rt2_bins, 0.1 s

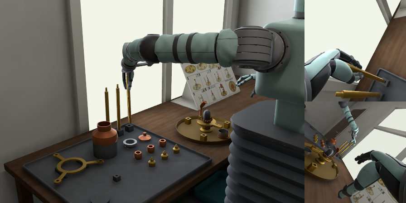R 378 -370 152, 36 52 -78, 44 64 63, 81, tips 13 -9 103, 20 89 104, 5 89 105. L 665 124 216, 0 0 -100, -93 37 0, 7, tips 13 -27 104, 21 -47 105, 5 -47 105. Base. Camera -409 1063 698, 66 -66 -36, -71 -70 0

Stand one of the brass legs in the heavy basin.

0 128 128 128 128 128 128 0 128 128 128 128 128 128 128 128 128 128 127 131 128 128 128 255 128 128 128 128 128 128 128 128 128 128 128 128
